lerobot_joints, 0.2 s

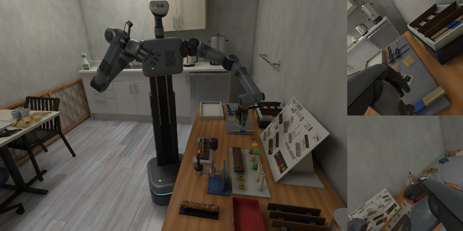R joints 31 47 2 133 77 -77 75, 512 -101 548, -6 83 -55, 100 6 -2, 96, tips 17 -13 122, 29 106 123, 6 107 125, -18 107 121. L joints 44 59 -63 56 -106 100 -14, 463 433 74, 1 0 -100, 94 -33 1, 25, tips 17 -26 124, 25 -67 125, 6 -68 124, -13 -40 66. Torso joints 780. Base. Camera 1488 -211 662, -90 17 -41, 21 98 -6
{"right_j1.pos": 31.2, "right_j2.pos": 47.2, "right_j3.pos": 2.4, "right_j4.pos": 132.6, "right_j5.pos": 76.8, "right_j6.pos": -77.2, "right_j7.pos": 75.1, "right_grip.pos": 100, "right_thumb_x.pos": 16.8, "right_thumb_y.pos": -12.7, "right_thumb_z.pos": 121.9, "right_index_x.pos": 29.1, "right_index_y.pos": 106.0, "right_index_z.pos": 123.5, "right_middle_x.pos": 5.6, "right_middle_y.pos": 107.0, "right_middle_z.pos": 124.6, "right_ring_x.pos": -18.0, "right_ring_y.pos": 106.8, "right_ring_z.pos": 121.1, "left_j1.pos": 43.8, "left_j2.pos": 58.8, "left_j3.pos": -63.0, "left_j4.pos": 56.2, "left_j5.pos": -105.5, "left_j6.pos": 99.9, "left_j7.pos": -13.9, "left_grip.pos": 26, "left_thumb_x.pos": 17.2, "left_thumb_y.pos": -26.3, "left_thumb_z.pos": 123.6, "left_index_x.pos": 25.4, "left_index_y.pos": -67.4, "left_index_z.pos": 124.6, "left_middle_x.pos": 5.6, "left_middle_y.pos": -67.5, "left_middle_z.pos": 124.4, "left_ring_x.pos": -13.1, "left_ring_y.pos": -40.1, "left_ring_z.pos": 66.4, "t1.pos": 780.0, "forward.pos": 0.0, "left.pos": 0.0, "turn_left.pos": 0.0}

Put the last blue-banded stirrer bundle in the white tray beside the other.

{"right_j1.pos": 31.2, "right_j2.pos": 47.2, "right_j3.pos": 2.5, "right_j4.pos": 132.6, "right_j5.pos": 76.8, "right_j6.pos": -77.2, "right_j7.pos": 75.1, "right_grip.pos": 100, "right_thumb_x.pos": 16.8, "right_thumb_y.pos": -12.7, "right_thumb_z.pos": 121.9, "right_index_x.pos": 29.1, "right_index_y.pos": 105.9, "right_index_z.pos": 123.5, "right_middle_x.pos": 5.6, "right_middle_y.pos": 107.0, "right_middle_z.pos": 124.6, "right_ring_x.pos": -18.0, "right_ring_y.pos": 106.8, "right_ring_z.pos": 121.1, "left_j1.pos": 43.8, "left_j2.pos": 58.9, "left_j3.pos": -63.0, "left_j4.pos": 56.3, "left_j5.pos": -105.5, "left_j6.pos": 99.9, "left_j7.pos": -13.8, "left_grip.pos": 26, "left_thumb_x.pos": 17.3, "left_thumb_y.pos": -26.2, "left_thumb_z.pos": 123.6, "left_index_x.pos": 25.3, "left_index_y.pos": -67.2, "left_index_z.pos": 124.5, "left_middle_x.pos": 5.6, "left_middle_y.pos": -68.0, "left_middle_z.pos": 124.4, "left_ring_x.pos": -13.2, "left_ring_y.pos": -40.0, "left_ring_z.pos": 66.3, "t1.pos": 780.0, "forward.pos": 0.0, "left.pos": 0.0, "turn_left.pos": 0.0}
